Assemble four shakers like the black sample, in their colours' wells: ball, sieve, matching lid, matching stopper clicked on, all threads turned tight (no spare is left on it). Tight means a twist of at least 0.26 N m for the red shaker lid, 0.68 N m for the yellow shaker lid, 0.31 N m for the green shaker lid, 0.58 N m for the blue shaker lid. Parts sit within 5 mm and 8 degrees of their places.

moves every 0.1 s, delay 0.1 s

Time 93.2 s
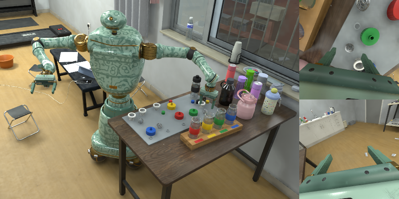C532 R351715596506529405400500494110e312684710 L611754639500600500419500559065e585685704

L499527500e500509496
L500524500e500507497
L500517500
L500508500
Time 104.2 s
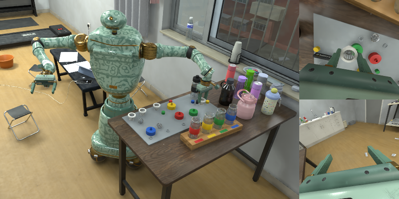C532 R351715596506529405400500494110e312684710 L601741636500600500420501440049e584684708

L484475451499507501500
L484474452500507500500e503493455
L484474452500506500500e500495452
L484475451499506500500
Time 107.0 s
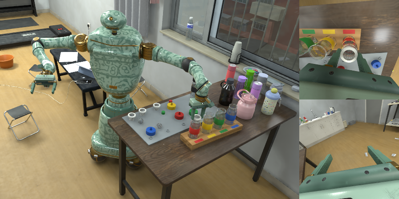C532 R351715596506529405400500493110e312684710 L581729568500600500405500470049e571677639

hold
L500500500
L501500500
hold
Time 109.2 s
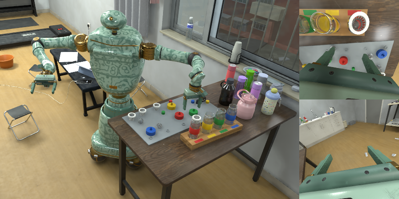C532 R351715596506529405400500493110e312684710 L573726594501600499405500469085e584677665

L486510555
L486513554e507503546
L488522549
L489533542501500500500
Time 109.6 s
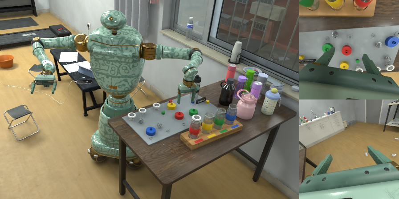C532 R351715596506529405400500493110e312684710 L567732615500600499405500470085e587678685

L492542531
L495544519e500505513
L498538509e500506503
L500529504e500504499
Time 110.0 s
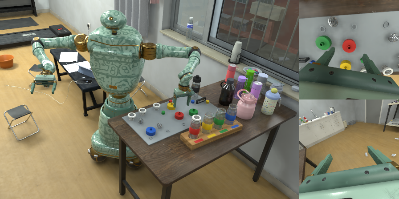C532 R351715596506529405400500494110e312684710 L565749624500600500405500469085e587679691

L500516502
hold
L500499500
hold
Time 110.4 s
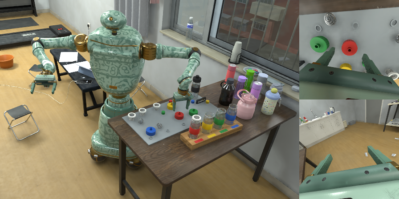C532 R351715596506529405400500493110e312684710 L565753625500600500405500470085e587680691

L500501500
L499509500
L498517501
L499524501
L500526500
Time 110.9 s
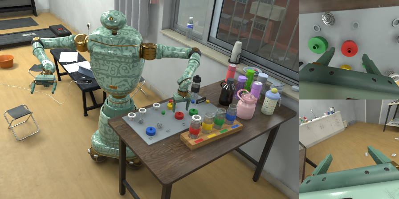C532 R351715596506529405400500494110e312684710 L564757625500600500405500469085e587680689

L500523500
L500516500
L500508501
L500503501
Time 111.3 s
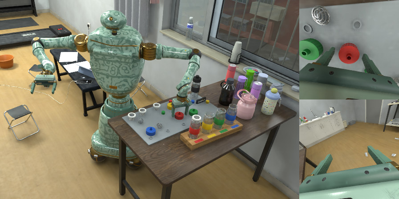C532 R351715596506529405400500494110e312684710 L564766625500600500405500470085e587680685

hold
hold
L500499500500500500460
L500499500500500500460
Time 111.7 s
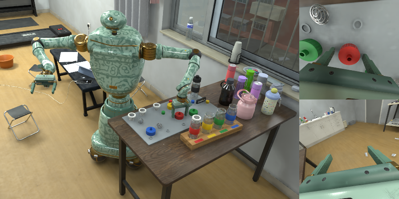C532 R351715596506529405400500494110e312684710 L564767625500600500405500470073e587680685

L500499500500500500460
L500500500500500500490
L500500500500500500490
L500500500500500500490
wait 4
L500486501e500503508
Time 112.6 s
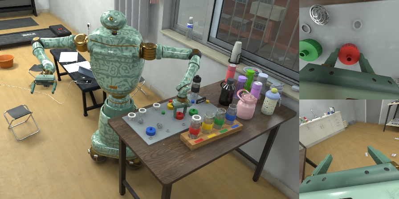C532 R351715596506529405400500494110e312684710 L564767625500600500405500469059e587680685

L500472501
L500460501
L500456501
L500460501
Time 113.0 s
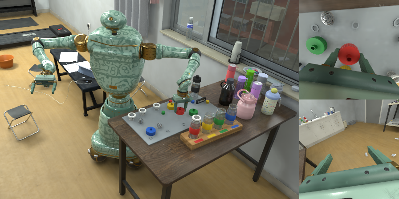C532 R351715596506529405400500494110e312684710 L564755625500600499405500469059e587680690

L500470501e500500506
L500483500
L500494500
hold
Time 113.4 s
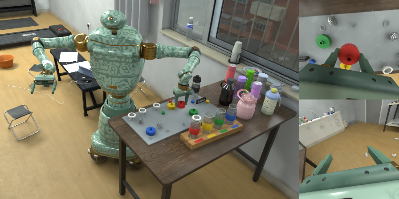C532 R351715596506529405400500494110e312684710 L564744625500600500405500469059e587679692

hold
hold
B504502501
B511504502
B518507502
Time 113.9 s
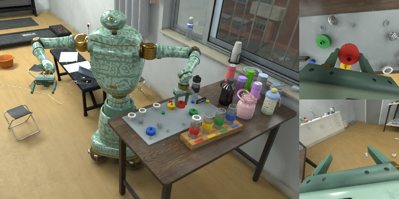C532 R351714596506529405400500493110e313684709 L564744625500600500405500469059e587679692

B521508503
B519508503
B514506502
hold
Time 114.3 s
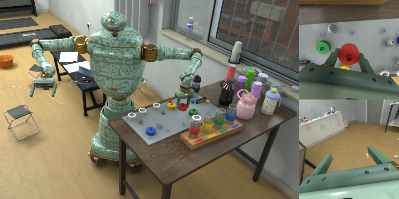C532 R354715585507529405400500493110e314684699 L567744616500600500405500469059e589679684

hold
hold
hold
hold
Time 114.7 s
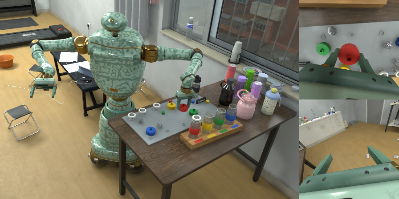C532 R354715585507529405400500493110e315684698 L567744616500600500405500469059e589679683

hold
hold
L500487499
L501473496
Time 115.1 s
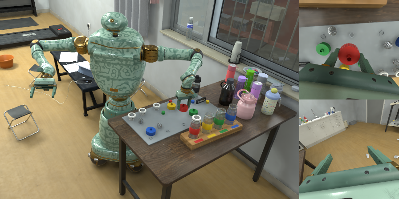C532 R354715584507529405400500493110e315684698 L567744616500600500405500469059e590679683

L503462489500499500500
L505458479
L508463466
L511472455500499500500
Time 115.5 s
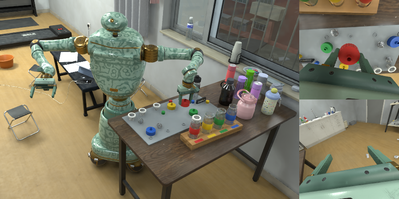C532 R354715585507529405400500493110e315684698 L569731611500600500405500468059e590677680

L512481450500498500500
L513485448
L513487446
L513488447499499499500
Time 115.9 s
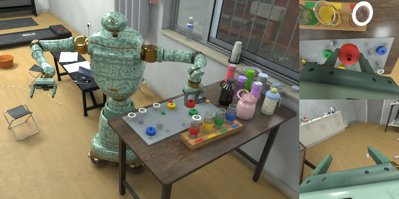C532 R354715584507529405400500493110e315684698 L574721591499600501406500466059e588676661

L513490449e482497451
L512493455499499499500
L508503470
L504515487
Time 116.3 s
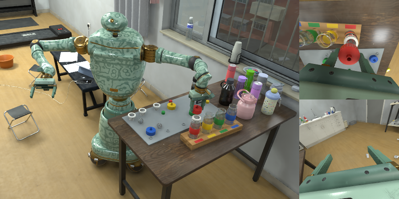C532 R354715584507529405400500493110e315684698 L580718571499600501406500465059e581675641

L502513497
L501505500
hold
hold
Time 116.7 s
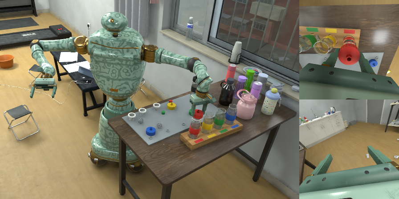C532 R354715584507529405400500493110e315684698 L581722567500600500406500465059e580676638

L500501501
L500503502
L499504502
L499505501
L500505501
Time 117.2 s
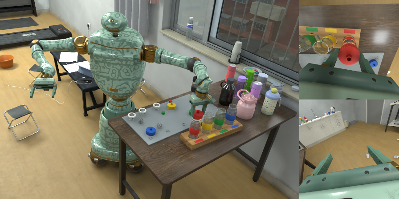C532 R354715584507529405400500493110e315684698 L581723567500600500406500465059e580677639

L500505500
L500505500
L500505500
L500507500
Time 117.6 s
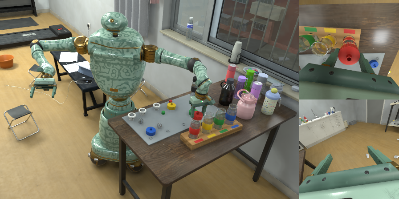C532 R354715585507529405400500493110e315684698 L581725568500600500406500465059e580677639

L501500500500500500500
hold
L501500499
hold
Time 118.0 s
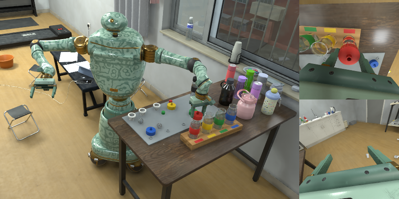C532 R354715584507529405400500493110e315684698 L581725567500600500406500465059e580677639

hold
hold
hold
L500500501
L500501501
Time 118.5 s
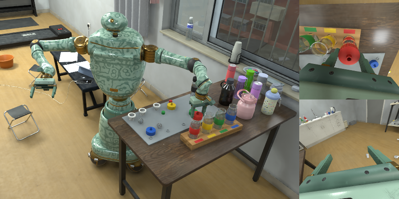C532 R354715584507529405400500493110e315684698 L581725567500600500406500465059e580677639

L500502500
L500503500
L500503500
L500502501
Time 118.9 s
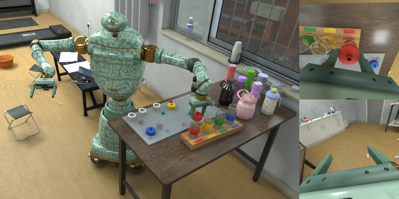C532 R354715584507529405400500493110e315684698 L580726567500600500406500465059e580677639

hold
hold
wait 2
L500497500
L500496501
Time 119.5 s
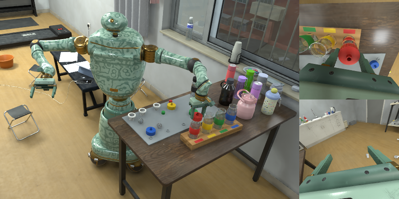C532 R354715584507529405400500493110e315684698 L580727567500600500406500465059e580678639

hold
L500500502
L500503501
L500505500
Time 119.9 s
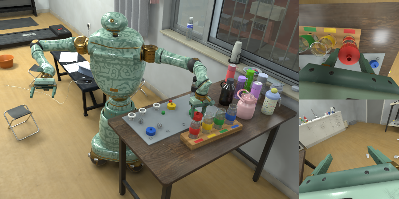C532 R354715584507529405400500493110e315684698 L580726568500600500406500465059e580677639

L500505500
L500505500
L500505501
L500504501
